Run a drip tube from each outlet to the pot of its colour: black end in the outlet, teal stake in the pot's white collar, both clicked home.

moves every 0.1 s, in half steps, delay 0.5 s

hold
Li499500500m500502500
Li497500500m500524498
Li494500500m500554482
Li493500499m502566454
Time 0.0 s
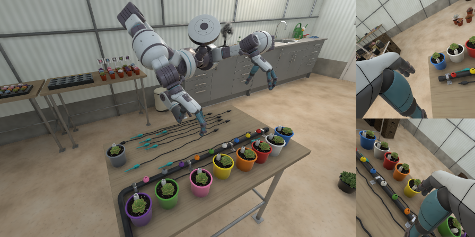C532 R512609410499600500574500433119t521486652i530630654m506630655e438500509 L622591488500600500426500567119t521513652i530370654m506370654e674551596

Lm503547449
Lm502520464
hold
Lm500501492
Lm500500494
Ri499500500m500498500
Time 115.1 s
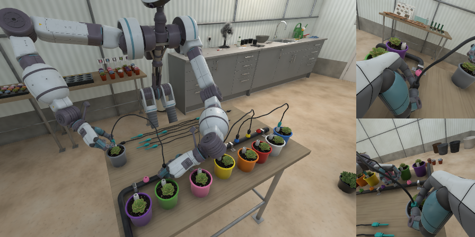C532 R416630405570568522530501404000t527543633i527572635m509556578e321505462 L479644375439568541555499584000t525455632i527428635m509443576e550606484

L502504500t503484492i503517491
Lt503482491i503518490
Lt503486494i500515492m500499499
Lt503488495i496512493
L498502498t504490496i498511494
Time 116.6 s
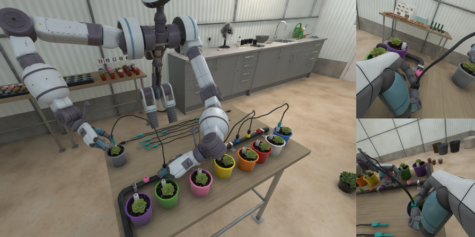C532 R416630405570568522530501404000t527543633i527572635m509556578e321505462 L480644375439568541555499584002t524458632i529427636m509443577e550606484

L500490498t500501500i498499500m500500507
Lm500500507e508496499
Lt500498501m500500506
Lt500499501m500501505
hold
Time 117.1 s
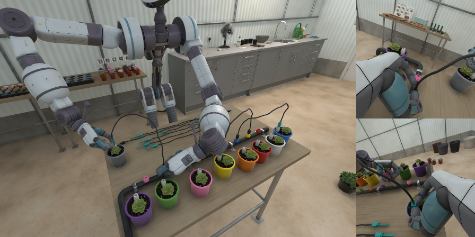C532 R416630405570568522530501404000t527543633i527572635m509556578e321505462 L479637374439568541555499584010t524463632i529421635m509444580e551604483

hold
hold
hold
L498500500
hold
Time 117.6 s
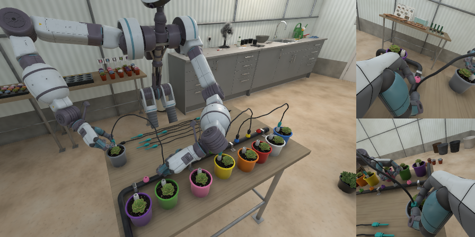C532 R416630405570568522530501404000t527543633i527572635m509556578e321505462 L479636374439568541555499584010t524463633i527420635m509445591e552604483

hold
hold
Lt500498500i500502500
L502500498t500496500i500504501
Li500504501
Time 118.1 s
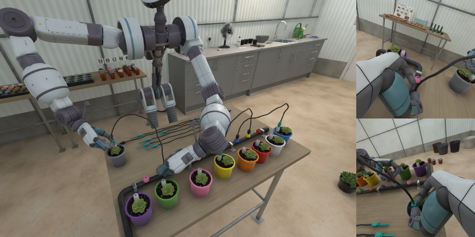C532 R416630405570568522530501404000t527543633i527572635m509556578e321505462 L479636374439568541555499584010t524463633i527420635m509446592e552604483

L500502498498500500500t500497500i500505500
L500504498t500498500i500506500
L500506500t500497500i501506500
R500504500 L498506500t500497500i501505500
L495508505t500496500i501506500
L495512505t500497500i501505500
L496520503t499502500i500505499
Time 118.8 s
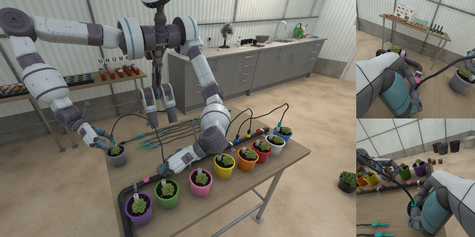C532 R416630405570568522530501404000t527543633i527572635m509556578e321505462 L479636374439568540555499584004t524460634i527425636m509446592e552604483

L498524500t499497498i500505497
R500504500 L498528500t500485493i503514491m500500497
L500532502t501475487i505522484m500501496
L500536502t502472485i506524482
L501540504m500500496
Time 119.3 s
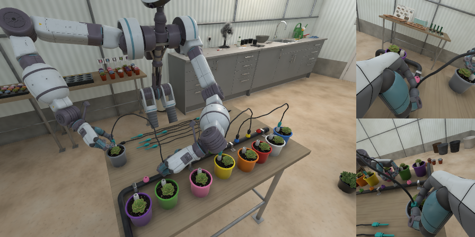C532 R416630405570568522530501404000t527543633i527572635m509556578e321505462 L479636374439568540555500584000t525455633i528433636m509446592e552604483

L500540502t501473484m500500496
Lm500500496
Rt503525485i506475482 L500534502m500500496
L500520502
L502506502m500500496
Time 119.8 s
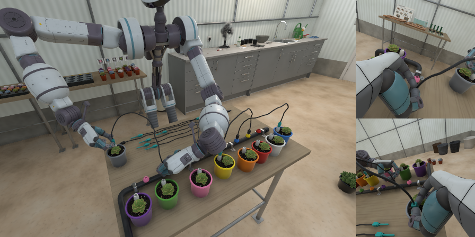C532 R416630405570568522530501404000t526544633i527572636m509556578e321505462 L478638374439569540555501584000t527456633i528434635m509446589e551604483

L502504502
hold
Lt502472483i506525482m500498498
hold
Li506526480
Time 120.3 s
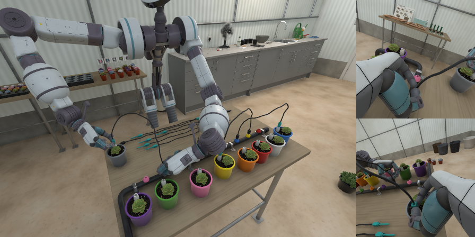C532 R416630405570568522530501404000t526544633i527572636m509556578e321505462 L478638374439569540555500584000t528456633i528434635m509446583e551605483

Lt502471482
hold
hold
L498506500
hold
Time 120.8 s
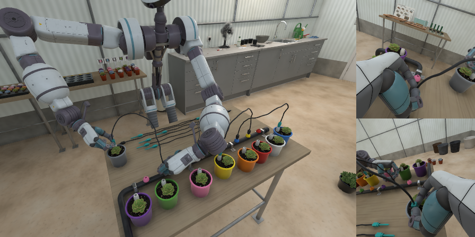C532 R416630405570568522530501405000t527544633i527572636m509556578e321505462 L479638374439568540555500584000t527456634i528434636m509444579e551605483

hold
Rt501513493i503486492 L498504500t501474484i505523482m500500501
R498502498t500501500i500499500 Lt499488492i502509491m500501506
Rt500499500i500501500 L498502500t497504497i499492497m499499509
Lt497510499i498485499m499501511
Rt500499500i500501499 Lt497512501i498484501m500502506
Rt500498500 Li499491502m500501505
R500500500t500494500i499505500m500500501 Lt500502500i500498500
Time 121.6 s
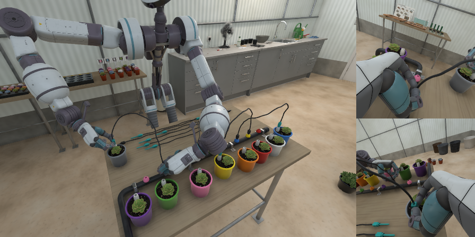C532 R416630405570568522530501405000t527543633i527572636m509556578e321505462 L479638374439568540555500584000t527455634i528434636m509444579e551605483

R500500500t499492500i499509499m500499507 Li500501500
Rt498495500m500498509
Ri500503499m500498509
Ri500499500m500500507
Rt499500500m500501505
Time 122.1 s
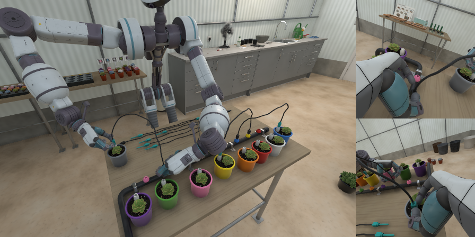C532 R416630405569568523530501405003t527541633i527575636m509556578e321505462 L479638374439568540555500584014t524466634i526418635m508446592e551605483

hold
hold
R485484496499500504500t500501500i500499500m500500501 L515480491499496492500t500501500i500498500
R472466491495500509500t500506498i501495498m500500499 L530462483499494482500
R470458491491498518500t500501500i500499500m500500501 L534452486495490472500
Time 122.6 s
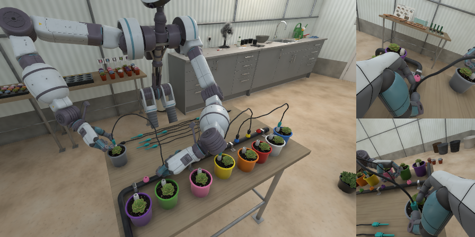C532 R416630405570568523530501405012t525535633i526582635m509554590e321505462 L479638374439568540555500584013t524465633i526419635m508446592e551605484

R473466498490496524500t501505498i501495498m500500498 L529466501494488466500
R471474507489496528500t500498501i500502501m500500501 L532478523494486465500
R466478516489498530500 L539476538494486465500
R469484521490498526500 L543486550495488468500
R471486521491498522500i499501501e484482547 L542490554496492476500e563494538
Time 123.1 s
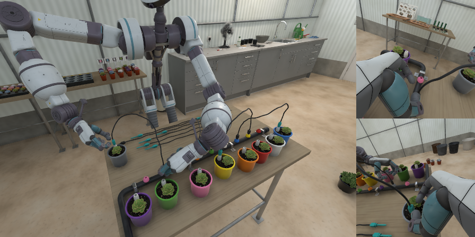C532 R412626403567571521530500404008t524538632i526578634m509554592e322499463 L482633372444573538552496585014t524466633i526417635m508446593e554603483

R473492521493498517500e478496550 L541498552499494480500
R478494516494498515500e469512558 L536500543499494484500
R484496513496498511500e464530561 L523500529500496488500
R489496510497498507500e465540557 L516500522501498492500
R491500510499498506500e468542550 L515502518501498494500
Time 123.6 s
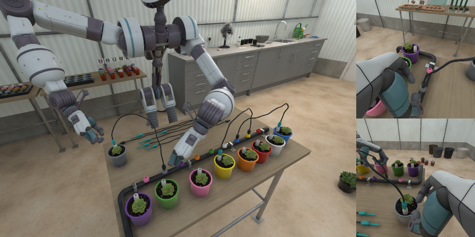C532 R404620406548587515532499405010t524537633i526580635m509554593e321488472 L493628379463589527539488591014t524466633i526417635m508445593e569599488

R493500509499498506500 L515502518499498494500
R493498509497498507500 L515500518499498494500
R493498507497500507500 L517502517499498494500
R493498507497500507500 L515500518499498494500
R489498508499500506500 L513500518499498494500
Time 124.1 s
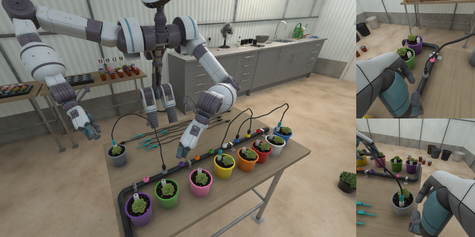C532 R398619410539591512533498406010t524536633i526580636m509554593e314492487 L500628388473593525534485593014t524466633i526417635m508445593e579599495

R488500512497498509500 L518502523501498492500
R488506522494498513500 L535504539500496488500
R489514532491498520500e482534550 L548502557497494482500
R495528543492498524500e483544541 L561504573496492478500
R509546551492498524500e486554523 L567506582498490474500
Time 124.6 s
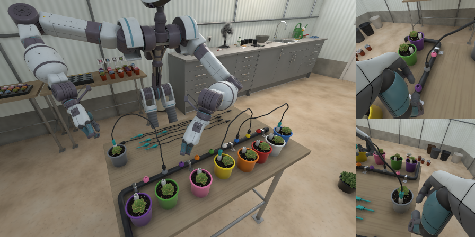C532 R397619412533594510534498406010t524536633i526580636m509554593e309499496 L504628392477595523531485594014t524466633i526417635m508445593e584599499

R524562549491498522500e487570504 L573508583498490474500
R536572543491498520500 L573510585498490474500
R549570536493496517500 L573512587498490474500
R558564531493496517500 L573510585497490472500
R569556527493498521500 L573512587499490472500e548478571
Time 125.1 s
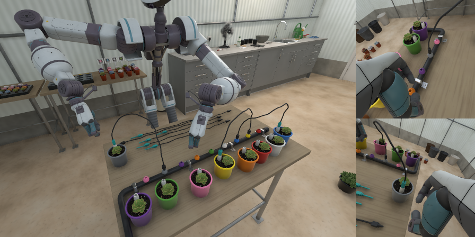C532 R394623419519598505535498406010t524536633i526580636m509554593e306505505 L516630405489597520524483596014t524466633i526417635m508445593e593599508

R580548519490498524500 L573514587499490472500e545476572
R587534510488496526500 L573512583497490472500e541478572
R586522504489496528500 L566514580498492474500e532482572
R585514500491496528500 L564516578498492476500e530482568
R586508496489496528500e606566346 L564516578498490474500e526482571
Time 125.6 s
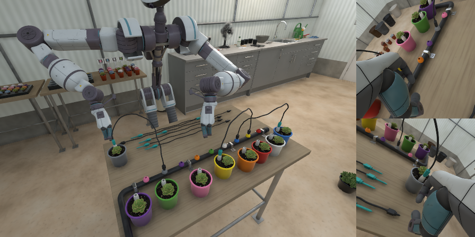C532 R404640429504600499537497407010t524536633i526580636m509554593e305523498 L536632426510598516511483598014t524466633i526417635m508445593e606596527

R590502495489498528500e616578361 L567518584497488472500e522482573
R594496494489498530500 L565516586497488470500e521482576
R596496492489496532500 L566522590497488470500e517482576
R593496488487496533500 L566526590497488468500e515484575
R593496488487496533500 L566526588496488466500e510484571
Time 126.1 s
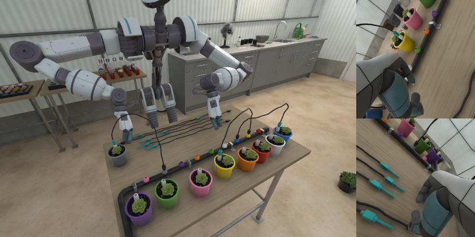C532 R424647429482598489540497408010t524536633i526580636m509554593e320537460 L554635446531594514499486599014t524466633i526417635m508445593e617591546

R589496489489498530500 L561528587496488466500e505486568
R580498491490498526500 L556528580497488468500e502490559
R554512495493498519500 L541534560498490474500
R530522497496498511500 L524536536499492480500
R510516496 L509522515
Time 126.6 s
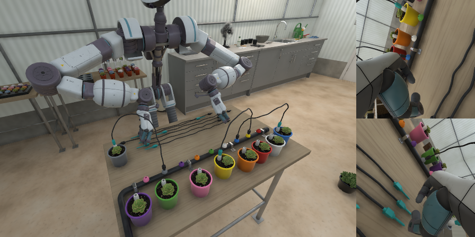C532 R446646426459589479542498409010t524536633i526580636m509554593e352554428 L572640469552584515485492599014t524466633i526417635m508445593e622586565

hold
R498502500500500500500
hold
hold
R504506499 L500508498
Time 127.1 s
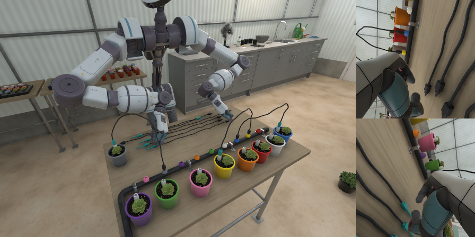C532 R460647424445579473544500410010t524536633i526580636m509554593e381565415 L584647484568571517476500597014t524466633i526417635m508445593e622585578

R504518501 L500520498
R505528503 L500530498500498500500
R503530504 L500532500
R500528500 L500530500
R500528500 L500526500
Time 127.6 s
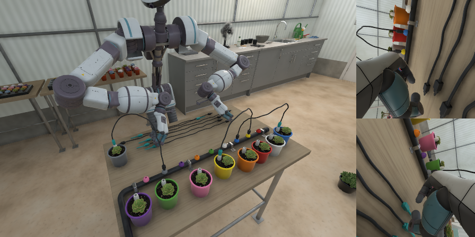C532 R460648424445579473544500410010t524536633i526580636m509554593e382565415 L584647484569571518476499597014t524466633i526417635m508445593e622586578

R500520500 L500518500
hold
R498506500500500502500
hold
R500504500
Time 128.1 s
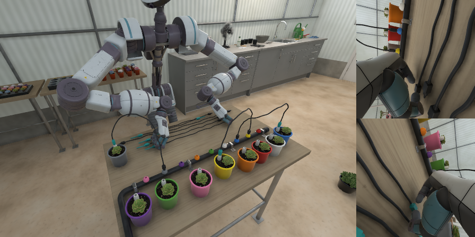C532 R461655424445579473544500410010t524536633i526580636m509554593e383569416 L584654484569570518475499597014t524466633i526417635m508445593e620588578

Rt500502500i500499500 Lt500498501i500502501
R500502500502500500500t500505500i501496500 Lt500495501i500504501
R500500500502500498500 L500502500500502502500t500496500
R498500500502500498500i501496500 L500502500501500504500i501505500
Rt500502500i500496500 L500502502501500504500t500499500i501506500
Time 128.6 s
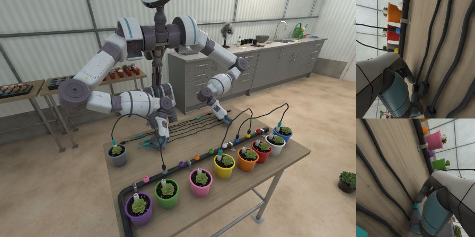C532 R461656424445579473543499410010t524536633i526580635m509554593e384570416 L584656484569571518475500597014t524466633i526417635m508445593e620589578

R500500500i500496501 Lt500499500
R500500500t500502500i500496501 L498504502502500498500t500499500i501505500
Rt500503500i500499500 L498504502502500500500t500498500i501505500
Rt500502499i500497499e502494498 Lt500497500i501505500
R498502500502500500500t500506497i501494497m500500497 L500504502500500502500t500496500i501506500
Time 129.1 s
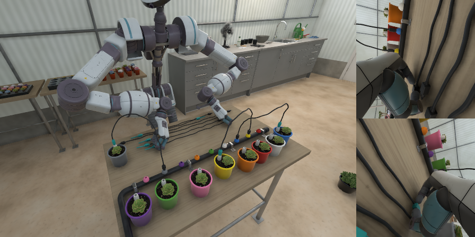C532 R461656424446580473543499410004t524541633i527576635m509554593e383570416 L584655483568572517475500597009t524462633i526420636m508445593e620589579

Rt501509495i502490495m500499496 L500504502t500496500i501505500
Rt501506497i501493497m500499496 Lt500499499i500502499
R500500500t501507497i501492496m500500496 Lt501496497i501505497m500500497
Rt502508497i502491496m500500496 Lt501492495i501509495m500501496
R502486498504498497500t502516492i503484491m500500496 L500496502499500504500t502484492i503515492m500500496
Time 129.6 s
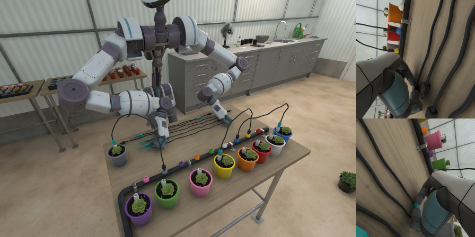C532 R461656424446580473543499410001t524543633i527573635m509554593e383570416 L584655483567572518475500597003t524459634i527426636m508445593e620589579

R506464497509494492500t503518491i504482490m500500496 L500482502495498509500t504476487i505522487m500500496
R522438488518490485500m500500496e457446497 L502472502490494514500t504475486i505523486m500500496e514474514
R546422482525486480500t502513494i503486493m500500496e457432495 L504474501487490518500t504477488i504521488m500500496e515470520
R564412473529484477500i503487493m500500497e463428494 L508480497483490521500t505481490i504518490m500500496e512470524
R574408469531484477500t502516492i503484491m500501498e471432497 L513484492483490521500t504485492i503514492m500500496e511468529
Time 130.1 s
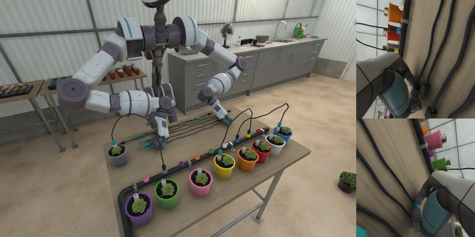C532 R461656424446580474543500410000t524544632i527573635m509554586e383569416 L584655483567572517475500597000t524457633i527428634m508446589e620588579

R578410471531484477500t503518490i503482489m500502498e477438498 L514486487484490523500t504488494i503512494m500500496
R578408469531484477500t504521488i505480487e486444498 L519482483484490523500m500500496
R578410469529486477500t504523487i505478485e491450495 L521482478484490523500
R578412469529486477500t505526485i506475483e499458494 L524484476483490521500t503486493i501512493m500498498
R582414468529486477500e509464492 L526482471483490521500t503487494i500511494
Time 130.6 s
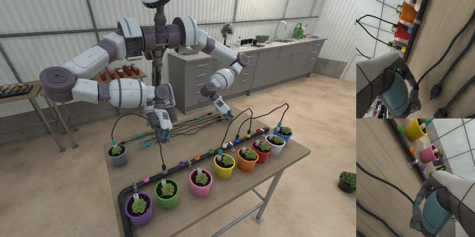C532 R471639420461591484553508416000t524544633i528572635m509554580e374556415 L584650483555583513468506595000t523457633i527429636m508446583e623583583

R583416466527486479500e516470489 L530482471483490521500
R587420465525486480500e528474485 L530482471484490523500
R589426465525486480500e538482483 L532484470484490523500
R591428464525488480500e548486482 L531482468484490523500t503486493i502512493m500500501
R593430462523490482500e555490479 L533482468483490521500t503487494i501511494
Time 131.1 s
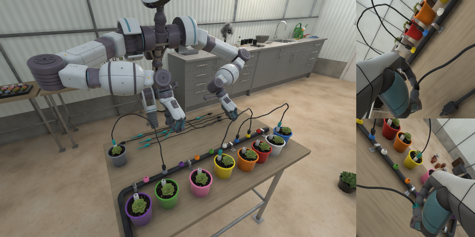C532 R491617414479598503566516427000t523544633i527572636m509556578e372543414 L589647477537593505458512590000t524457633i530429636m508444578e626575589

R597438463521490482500e565496477 L533484468483490521500
R599442463519490483500e574500479 L533486468482490523500
R601444461518490485500e580502480 L535482468481490521500
R603450460516492485500t505523487i505477485e588504483 L533484470483490521500t504484492i503514492
R603462462514492487500t505525485i505475483e595508484 L532488470484490523500t504485492i503513492m500500499
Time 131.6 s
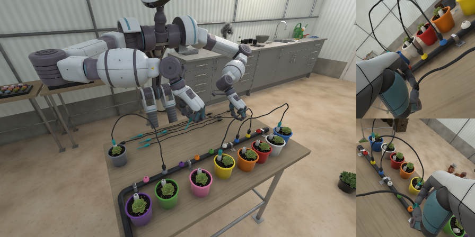C532 R514597405494597523577519439000t523544633i527572636m509556578e380537410 L595642469518598495448514584001t523457633i528429636m508444578e628567593

R607458462514494487500e597506488 L535484470481490521500t504487494i502511494
R610468465514494487500t505524486i505477484e604512493 L532488472483490521500t504484492i502514492
R612476469514492487500i504476484e609518498 L530488475483490521500t504482490i503516490
R613486475516490485500t505525485i505475483e614524505 L530486473484490523500t504485493i503512493
R615506483519490483500e617538511 L529492477484490523500
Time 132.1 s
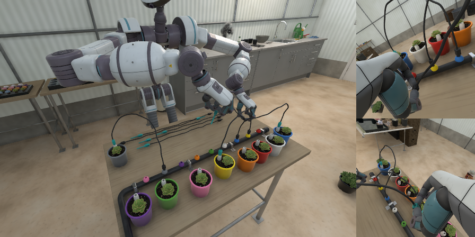C532 R539584396503592538584518449000t523544633i527572636m509556578e399536404 L602639460500598482438515577001t523457633i527429636m508444579e629563596

R609532498521490482500 L528490475481490521500t503486493i502512493
R598558514521490480500 L525492478483490521500t503486493
R578582531521488480500 L525492480483490521500t503487494i501511494
R558596543521490482500 L523492480483490521500m500500501
R543604550522490484500e542590535 L523496482483490521500
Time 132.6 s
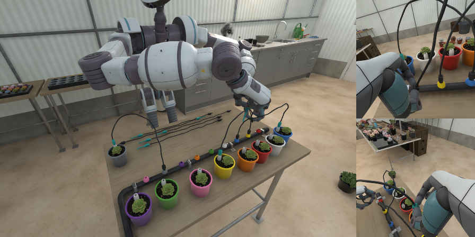C532 R567577388509585551590515459000t524544633i527572636m509556578e427539402 L610635453484593468429511569001t524457633i528429636m508444578e629560598

R537606551520490485500e539586538 L519498483484490523500
R532596545518492485500t505522488i505479486m500500499e539576538 L514510487483490521500
R526586536514494487500t504521489i504480487 L509522494485490519500
R518566521509496492500t505523487i505477485 L504528499488492514500t504486493i503513493
R506552511t505526485i505475483m500500501 L502526502t504487494i502511494
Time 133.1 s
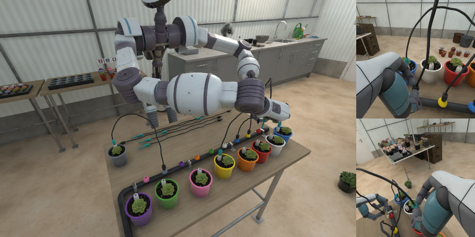C532 R588593394516572567595507470000t523544633i527572636m509556578e451557409 L615632446470583453421507561001t524457633i527429636m508444578e629561599

R501532504i505475483 L500518500
R498514498t505524486i505477484 L498510500
Rt504520489i504480487m500501498
Rt503516492i503483490m500501497
Rt503512494i503487493
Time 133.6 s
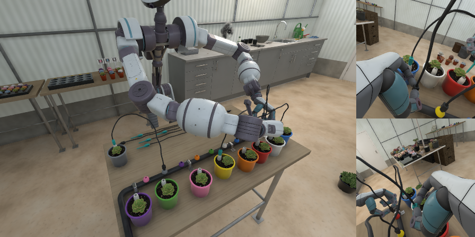C532 R595614403518561577597501477000t524544633i527572636m509556578e460575418 L618636444462571441416500555001t524457633i528429636m508444579e627565600

Ri501488493m500499500
Rt502511494m500499502
hold
hold
hold
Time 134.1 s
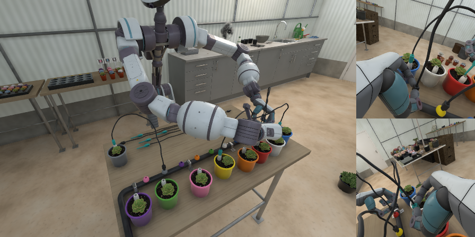C532 R595617404518562577597501477000t524544633i531572636m509557576e461577419 L618638444462571441416500555001t524457633i527429635m508444579e626567600

hold
hold
hold
hold
hold
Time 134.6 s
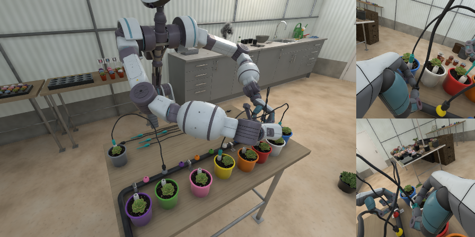C532 R595617403518562577597501477000t524543633i527572636m509556578e461577419 L618638444462571441416500555001t524457633i527429635m508444579e626567600

hold
R500502500 L500500500498500500500
R498504498499500504500 L500504500494500501500
R498506498497500507500 L500508502492500499500
R500508498 L500508502494500499500
R500512500
R500514500 L500502498498500500500
R500512500 L500504498
R500510500 L498506500
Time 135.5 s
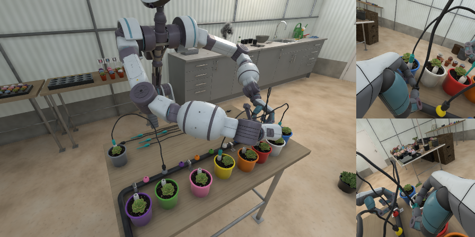C532 R595617403517562576597502477000t524543633i527572636m509556578e461577419 L618638444461570439416501555001t524457633i527429635m508444579e626567600

R500512500 L500506500
R500512500 L500506500
R500512500 L500506500
R500512500 L498508500
R500510500 L498508500t503485492i503512493
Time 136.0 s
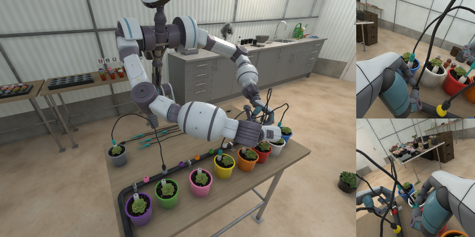C532 R595620403516563576597503477000t524543633i527572636m509556578e462577420 L618639444462568438416503555001t524457633i527429635m508444579e625570601

L500508500t503483491i503515492
R500504498t503515493i503486492m500500501 Lt503480489i503517490
Rt503517491i503484490 Lt503478487i503519488
Rt503520490i503481488 Lt504475486i504522487
Rt503522488i502479486 Lt504473484i504524485
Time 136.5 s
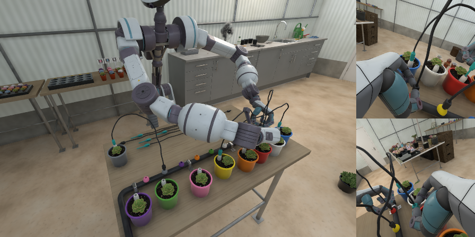C532 R595623403516563576597503477000t524543633i527572636m509556578e463578420 L618640444462568438416503555001t525458633i527429635m508444579e624570601

Rt504525486i503477484
Rt505526484i505476483 Lt504473483
Li505524484
hold
R500508500 L500506498
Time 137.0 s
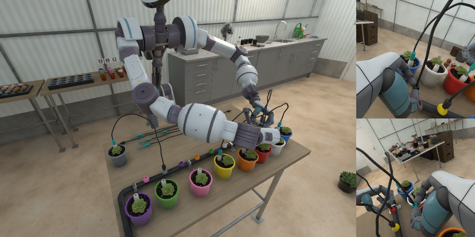C532 R595623403516563576597503477000t525544633i528572635m509556579e463578421 L618641444462568438416503555001t525457633i527429635m508444579e624571601

R502516500 L500508498
R502522500 L500512498
R500524498e502502502 L500514498
R500524498 L497514496
R500530498 L497514496
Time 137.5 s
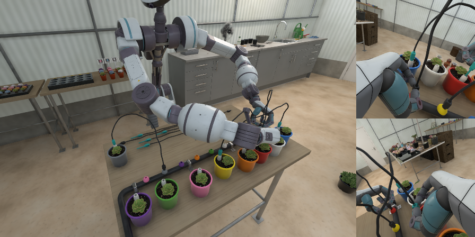C532 R595623403516563576597503477000t524544633i528572636m509556579e463578421 L618641444462568438416503555001t525457633i527429635m508444579e624571601

R500536500 L497516496
R500536500 L499518496
R502534502 L497520496
R502534502 L497522496
R502530502 Lt503474484
